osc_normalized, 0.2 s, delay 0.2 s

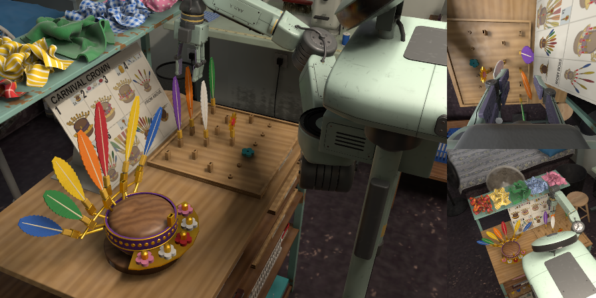R 713 -283 244, 7 9 -99, 100 -1 7, 48. Base. Camera 54 896 874, 35 -76 -56, -91 -42 1

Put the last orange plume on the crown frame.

[0.003, -0.053, -0.034, 0.000, 0.000, 0.000, 0.20, 0.000, 0.000, 0.000]
